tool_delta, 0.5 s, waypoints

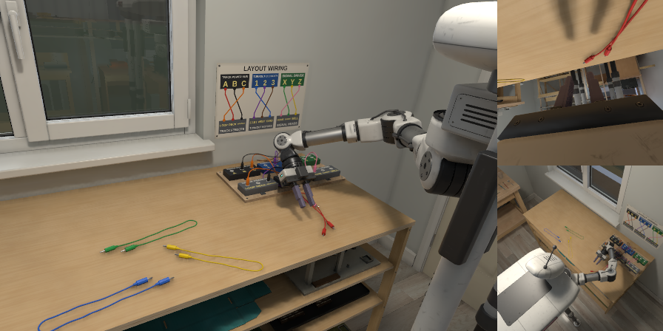R 228 542 929, 33 64 -70, 90 1 43, 26. Base. Camera 616, 3 41 91, 100 -7 0

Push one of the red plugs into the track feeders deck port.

R507504510500500500500 B500500500
